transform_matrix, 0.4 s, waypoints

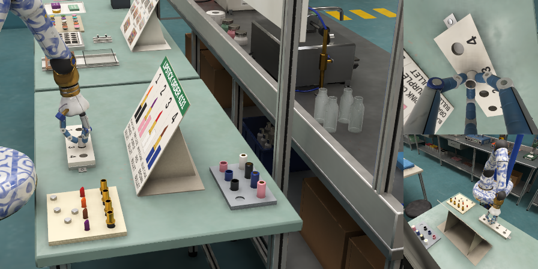R 365 284 58, 13 0 -99, -53 84 -7, 19, tips 0 -16 146, 15 9 146, -16 9 146. Base. Camera 315 -1475 883, 22 88 -43, 97 -24 0
matrix: -0.838 -0.530 0.131 0.365 -0.535 0.845 -0.005 0.284 -0.108 -0.074 -0.991 0.058; gripper: 0.019; thumb: 0.000 -0.016 0.146; index: 0.015 0.009 0.146; middle: -0.016 0.009 0.146
base: 0.000 0.000 0.000

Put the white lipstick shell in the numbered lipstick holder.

matrix: -0.838 -0.530 0.132 0.365 -0.535 0.845 -0.004 0.284 -0.109 -0.074 -0.991 0.054; gripper: 0.004; thumb: 0.000 -0.008 0.142; index: 0.002 0.003 0.139; middle: -0.003 0.003 0.140
